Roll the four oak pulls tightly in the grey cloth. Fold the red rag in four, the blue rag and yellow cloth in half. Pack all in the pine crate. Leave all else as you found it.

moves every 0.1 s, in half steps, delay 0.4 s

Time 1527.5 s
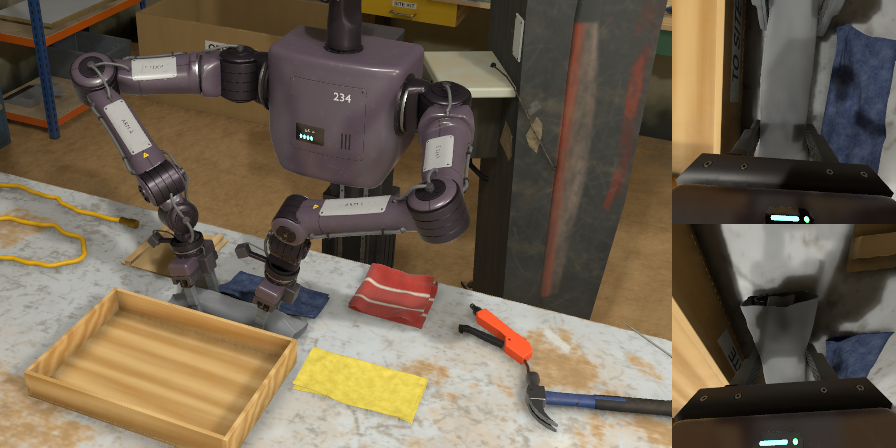C532 R441773605524597490538500593062e381668660 L472773592476597510537500593061e551679554

L502498502
R502498502500500500496 L502498502500500500496
hold
hold
hold
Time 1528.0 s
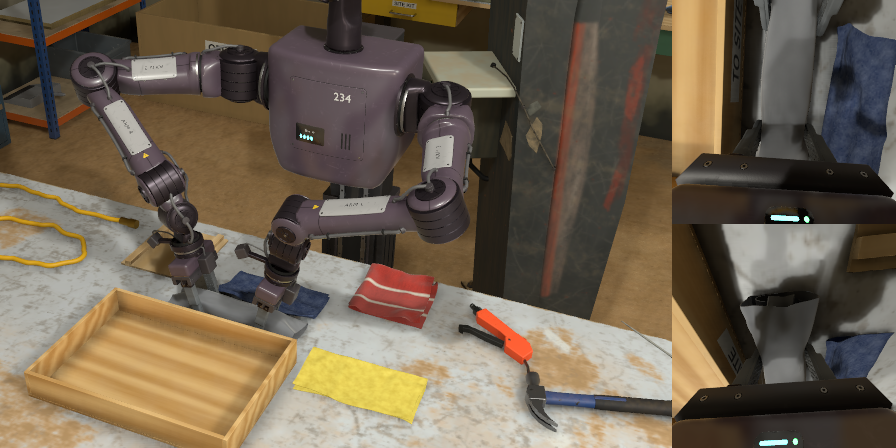C532 R441773605524597490537500593058e381668659 L472773592476597510537500593057e551679554

R502498500500500500496 L502498502500500502496
hold
hold
hold
R502500502500500500496 L502500500500500500496
hold
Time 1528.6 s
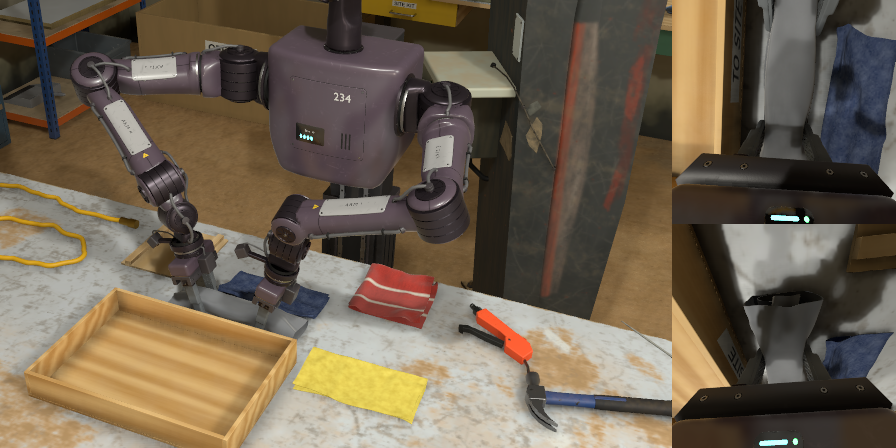C532 R441773605524597491537500593050e381668660 L472773592476597510537500593049e551679554

hold
R502498502
R502498502500500502496 L502498502500500500496
hold
R502500502500500500500
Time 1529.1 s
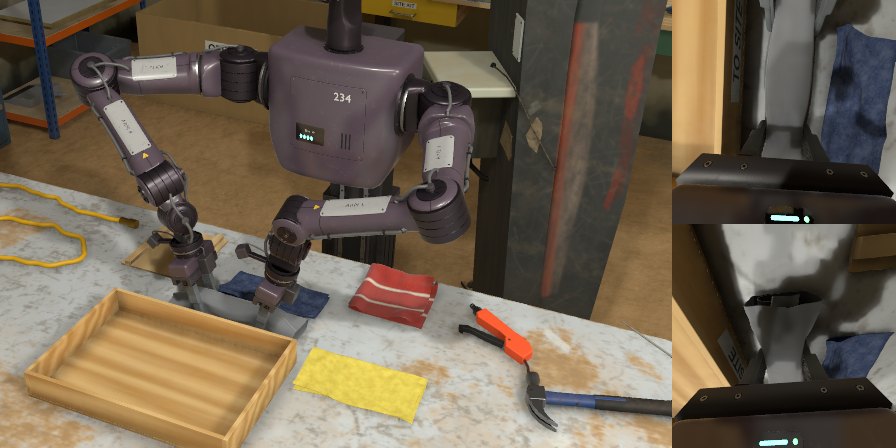C532 R441773605524597491537500593046e381668659 L472773592476597510537500593046e551679554

hold
L502500502
hold
hold
hold
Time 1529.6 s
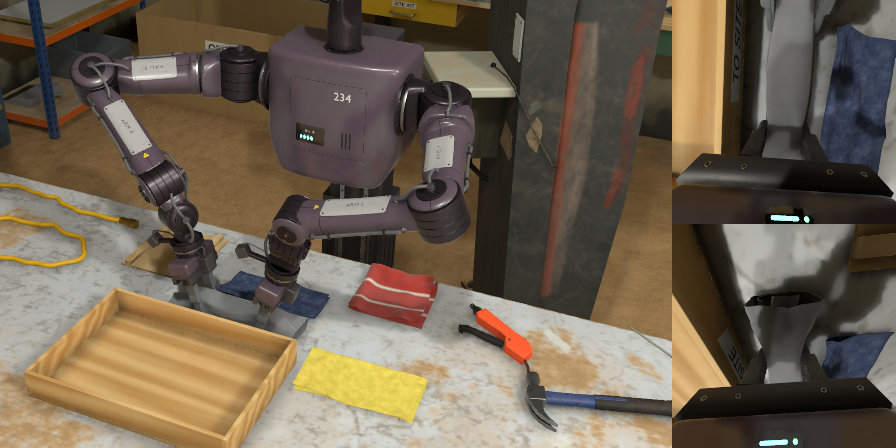C532 R441773605524597490537500593044e381668659 L472773592476597510537500593044e551679554

hold
hold
L504500500
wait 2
R502494502 L504496500
R502488502 L504490500
R500484500 L502484500
R500482502 L502482500
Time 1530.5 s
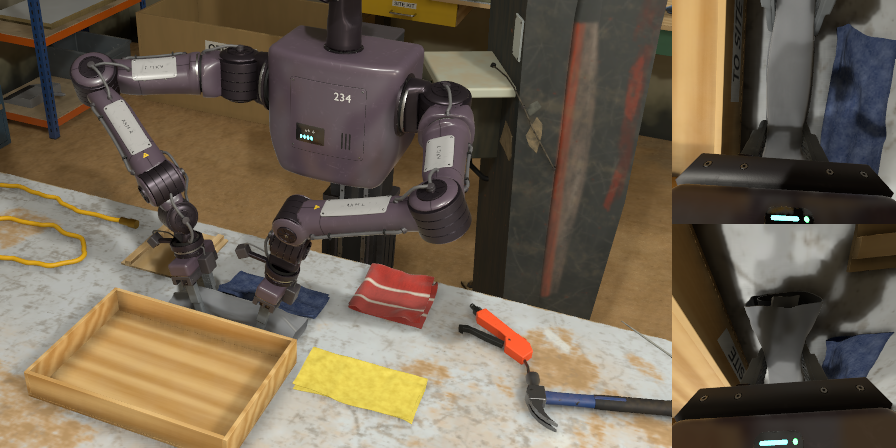C532 R441773605524597490537500593044e381668659 L472773592476596510537500593044e551679554

R502480502 L504480500
R502480502 L504480500
R500478502 L502476500498500500500
R500474502 L502474502
R502470502 L504472502
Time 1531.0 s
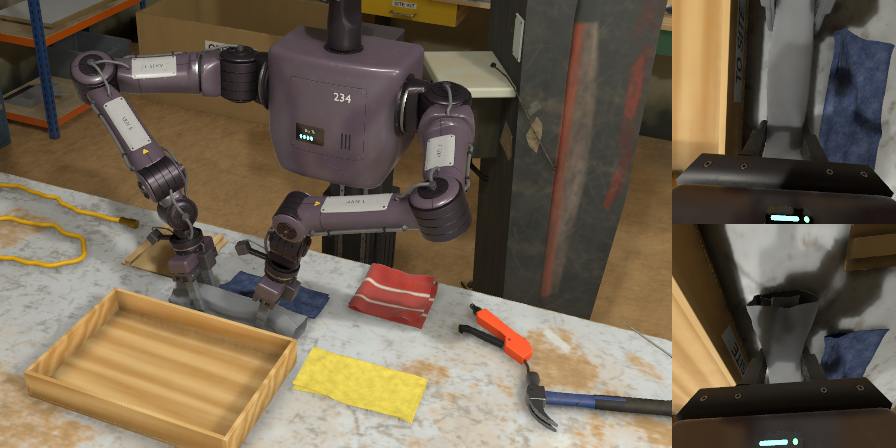C532 R441770605524597490537500593044e381667661 L472770592476596510537499593044e552677554

R502470500 L504470500
R502472502 L504470500
R502472502 L504472500
R500472500 L502472498502500500500
R500472498502500500500 L502474496
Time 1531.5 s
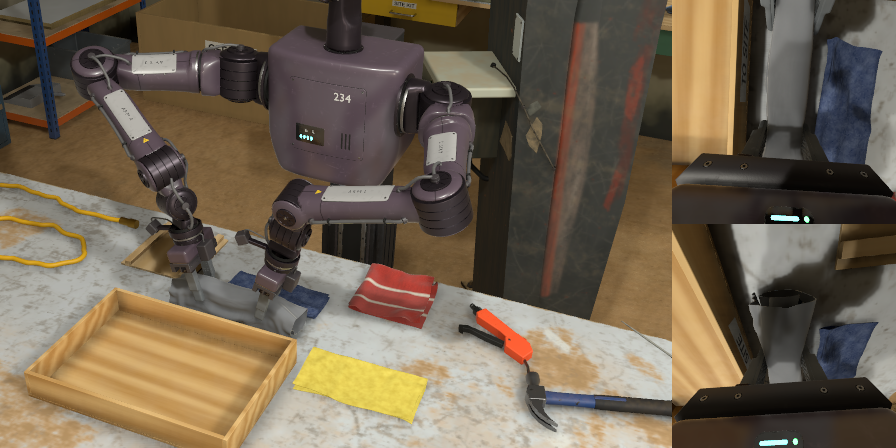C532 R441763605524597490537500593044e381665663 L472763592476597510537500593044e552673553

R500472496504500500500 L502474496502500498500
R500474496 L502472496502500498500
R500474496504500500500 L500474496502500498500
R500474498 L502476498502500500500
R502482498 L502484498502500500500
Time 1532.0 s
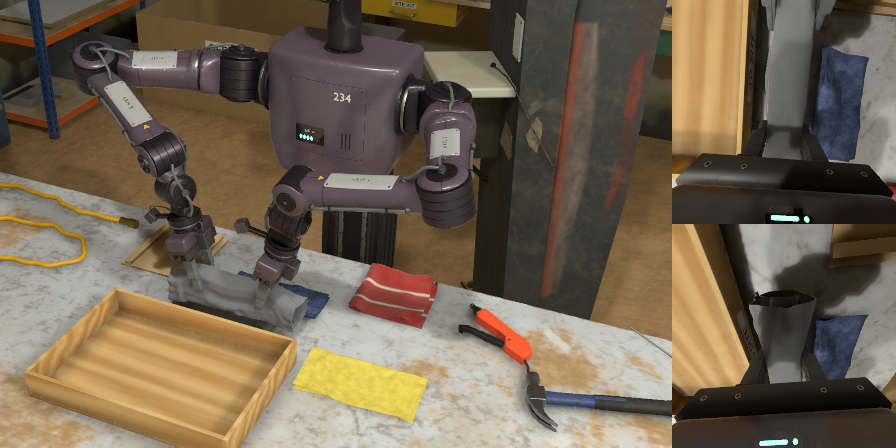C532 R441757604524597491537499593044e380664665 L472757591476596511537499593044e553670553

hold
R502498502 L502498502
hold
hold
R502498502
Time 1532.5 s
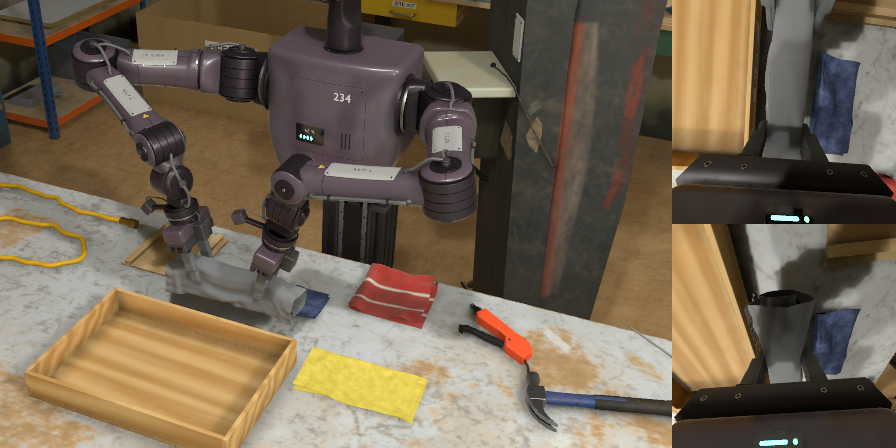C532 R440751603525597493537497593044e381662664 L472751590477597513537496593044e553667553

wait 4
R496496482502500498500e504492479 L496496482502500500500
R488494465506500497500e504486463 L488494465504500500500
R485494457506500497500e505488459 L485494455506500497500
R485496457506500497500 L485496457506500497500
R485494459506500497500 L485496459504500500500
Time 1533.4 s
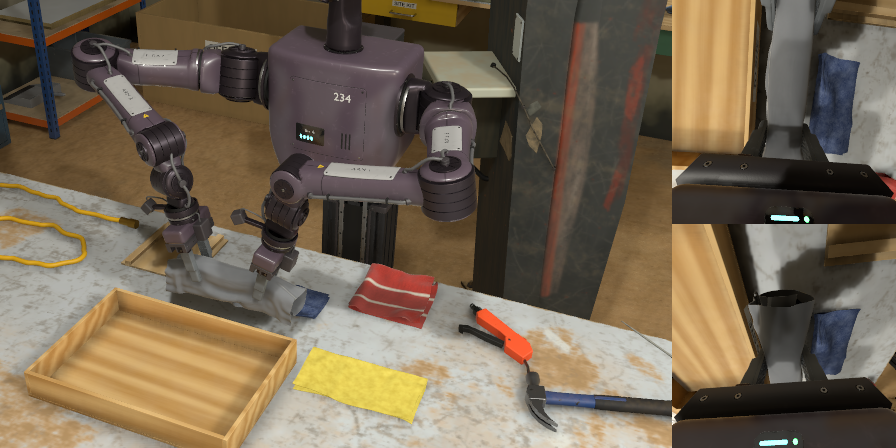C532 R440751603525597493537497593044e381662664 L471751590477597513537496593044e553667553

R485494461506500497500 L485496461504500500500
R485498459506500499500 L487498459506500497500
R485502457506500499500 L487500457506500497500
R485502457506500497500 L485504457506500497500
R485504457508500497500 L485504457506500497500
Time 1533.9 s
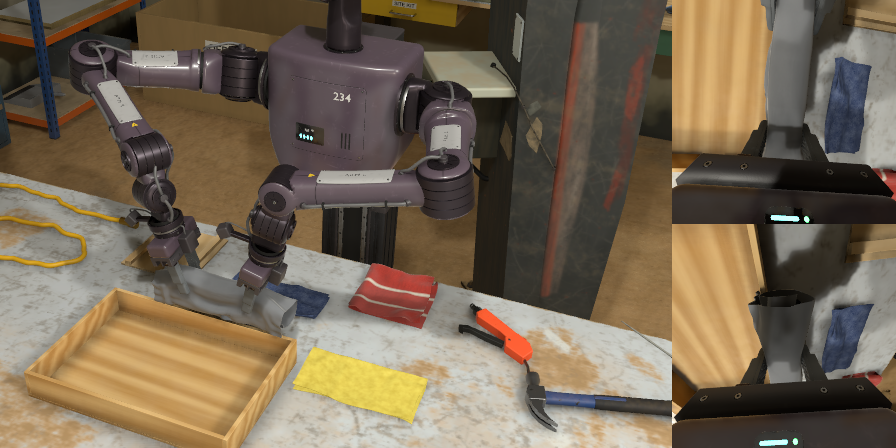C532 R435750590528596499537490592044e382659653 L466750577479596519537490592044e552666553

R485504459508500497500e522492447 L485504457508500497500
R485504461506500497500e523494451 L487504461508500497500
R491510475506500497500 L493510475506500499500
R499520492506500497500 L499520490504500498500
R500524500506500499500 L502526498506500497500
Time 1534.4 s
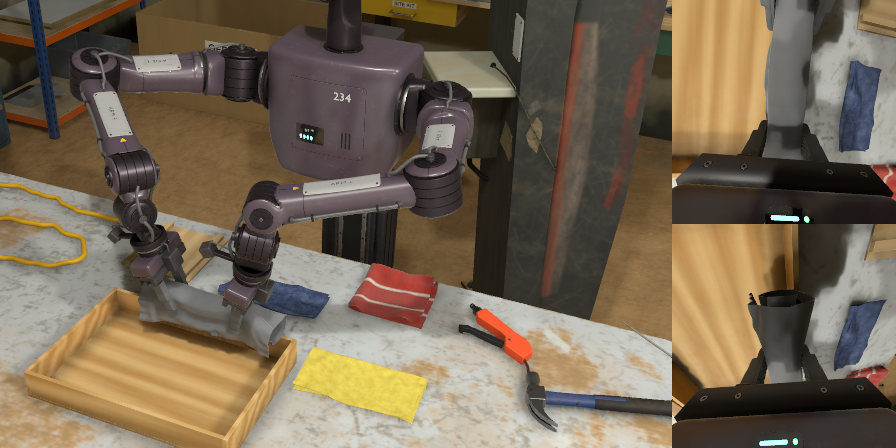C532 R430751579530595506537483591044e386659643 L462751566482595524537484591044e547666554

R500522498506500499500 L502524498506500497500
R502524498508500497500 L502524498506500497500
R502524496508500497500 L502524496506500497500
R497520488506500497500 L497520488506500499500
R492516479504500498500 L494516479504500500500
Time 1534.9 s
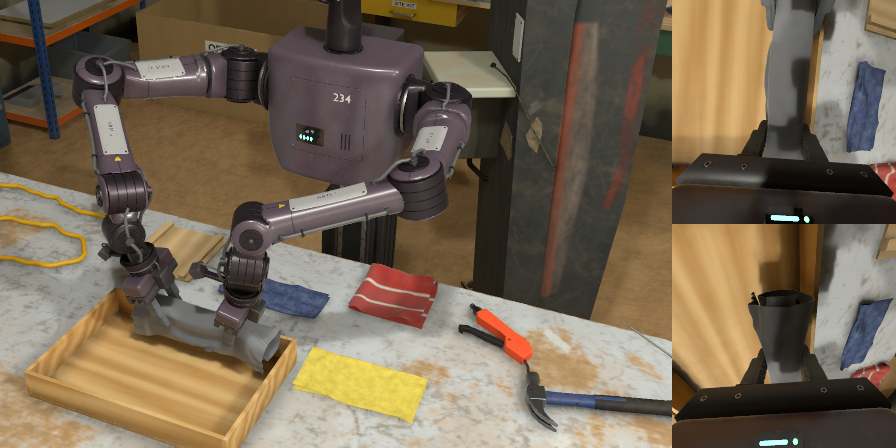C532 R428757574532594512536476590044e390660633 L460757561485594531537476590044e540669555

R491514475504500500500 L493516475504500498500
R491514473504500500500 L493514473
R490512469498500500500 L490512469498498500500
R488510465494498503500 L490510463494498503500
R487508461493498505500 L487508461491500505500
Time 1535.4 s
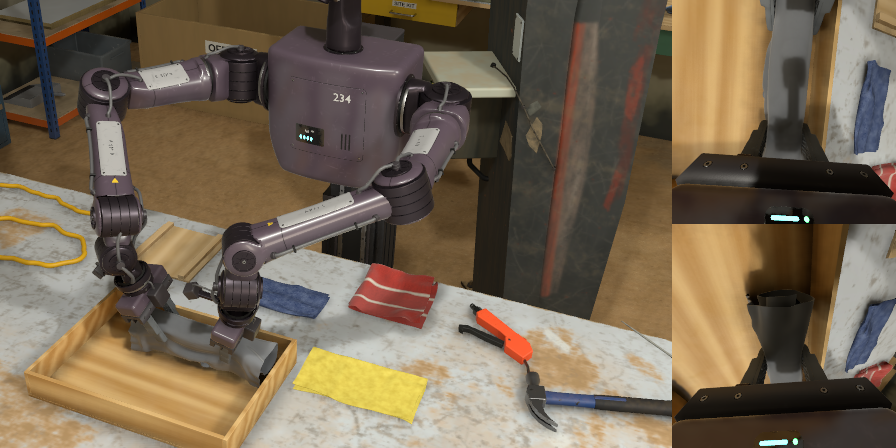C532 R427763570535592516536471589044e393663627 L458763557486592536536471589044e535672557

R487506459491500505500 L489506461489500505500
R487506461487500506500 L489506461487500506500
R487506461483500506500 L487506461485500506500
R487504461483500506500 L487506461483500506500
R488504465485500506500 L490504465483500506500
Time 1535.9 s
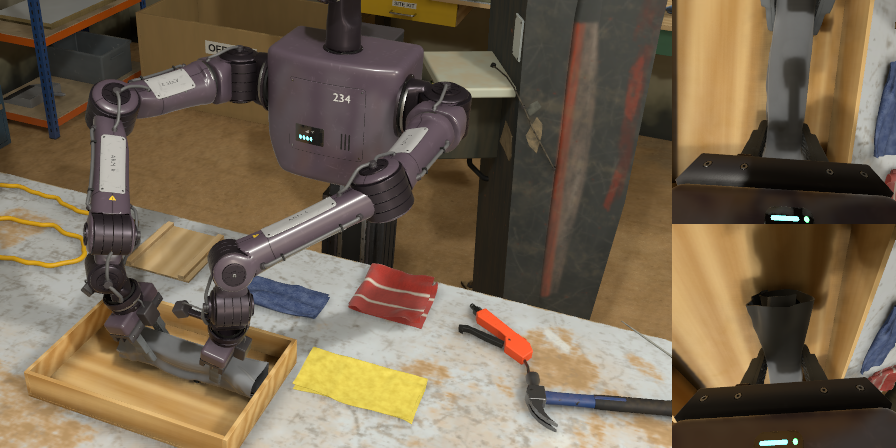C532 R423766560533593514536474590044e400666619 L455766547485593532536475590044e527673561

R494502479491500505500 L495502478489498505500
R501498494496500502500
hold
R502496504 L504496504500500500500
hold
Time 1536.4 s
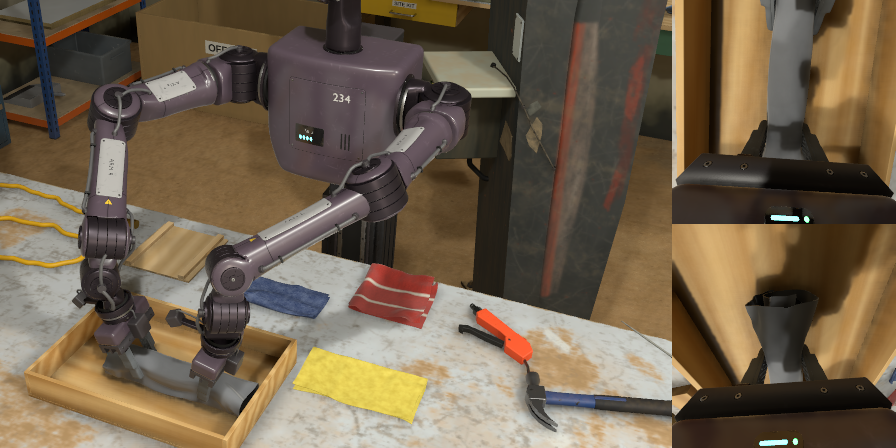C532 R419769549528596500537489592044e401668618 L450769536480596519537490592044e525674562

hold
hold
hold
R504498504
R508496503
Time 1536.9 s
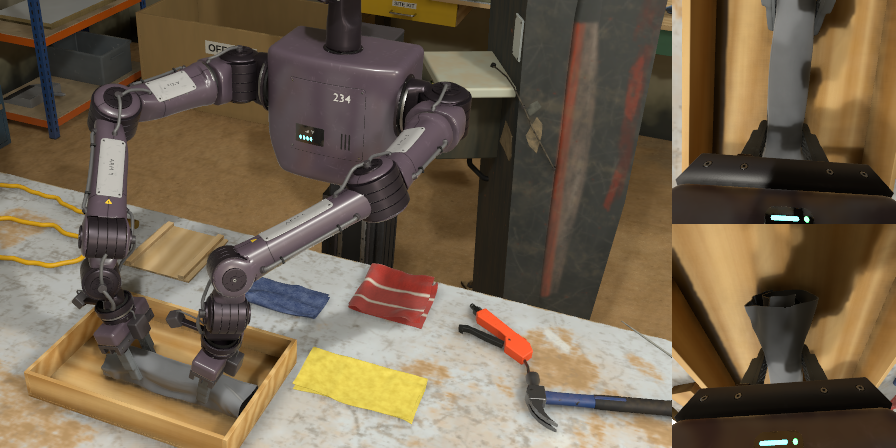C532 R419768549528596500537490592043e401667618 L450769536480596519537490592044e525674562

R510496503 L506496503
hold
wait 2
R499498488494498501500 L495500489494500503500
R491500473488498503500 L487500475489500505500
R488500467489500505500e514502484 L484502470487500506500
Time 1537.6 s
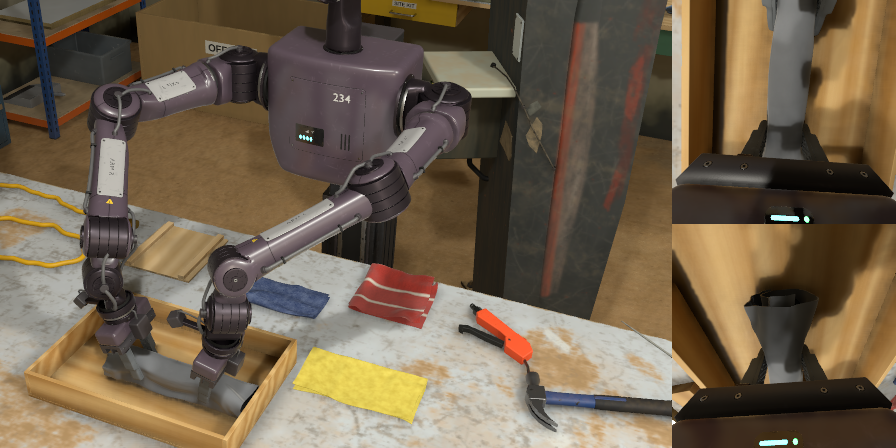C532 R420768549527596500537490592043e400667618 L451768536480596519537490592044e525673561

R488500467489500505500e514504484 L486502467489500505500
R488500467e524508477 L486502469
R490502469496500500500e531512468 L489502471496498502500
R496502480 L492502483
R501504492 L497502494
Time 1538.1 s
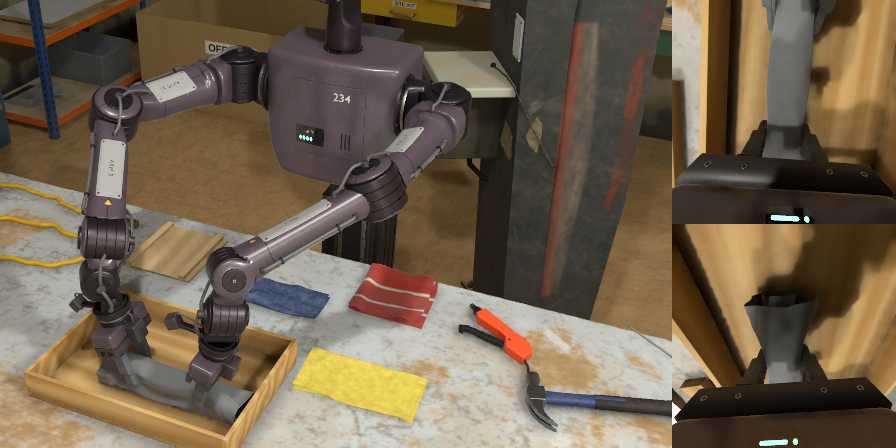C532 R417769544525597494537496593044e401668617 L449769531478597513537496593044e524674562

R504508502 L502506504
R504504500 L504504504
L504504504
R504502502 L504504504500500500500
hold
